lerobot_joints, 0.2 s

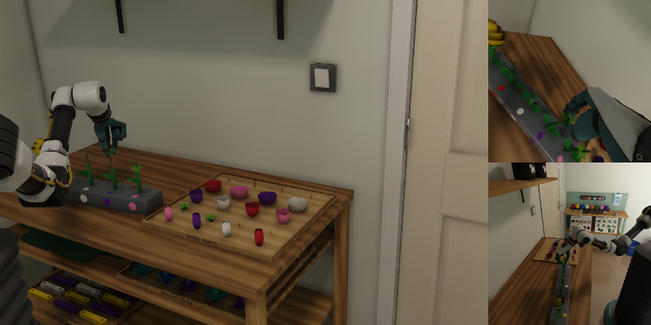R joints 51 -7 72 -10 -85 6, 664 -186 174, 0 0 -100, 100 -9 0, 10, tips 15 33 124, 24 58 125, 6 58 125, -10 42 60, -21 41 54. Torso joints 380. Base. Camera -790 -646 693, 93 4 -37, 2 -100 -5
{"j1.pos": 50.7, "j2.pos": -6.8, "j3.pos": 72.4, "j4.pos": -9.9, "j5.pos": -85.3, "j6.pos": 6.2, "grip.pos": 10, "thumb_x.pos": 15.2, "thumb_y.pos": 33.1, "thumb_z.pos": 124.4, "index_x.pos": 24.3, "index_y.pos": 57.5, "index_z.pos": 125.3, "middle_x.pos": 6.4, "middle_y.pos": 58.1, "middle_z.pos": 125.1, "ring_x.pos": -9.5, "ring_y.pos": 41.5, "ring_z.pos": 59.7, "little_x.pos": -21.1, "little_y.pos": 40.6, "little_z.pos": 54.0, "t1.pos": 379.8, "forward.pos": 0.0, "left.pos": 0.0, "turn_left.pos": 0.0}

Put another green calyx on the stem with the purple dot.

{"j1.pos": 50.1, "j2.pos": -6.8, "j3.pos": 72.2, "j4.pos": -9.9, "j5.pos": -84.5, "j6.pos": 6.3, "grip.pos": 0, "thumb_x.pos": 16.2, "thumb_y.pos": 38.5, "thumb_z.pos": 123.4, "index_x.pos": 23.5, "index_y.pos": 54.0, "index_z.pos": 124.1, "middle_x.pos": 6.3, "middle_y.pos": 56.2, "middle_z.pos": 124.3, "ring_x.pos": -9.7, "ring_y.pos": 41.3, "ring_z.pos": 59.6, "little_x.pos": -20.7, "little_y.pos": 40.6, "little_z.pos": 53.9, "t1.pos": 379.8, "forward.pos": 0.0, "left.pos": 0.0, "turn_left.pos": 0.0}
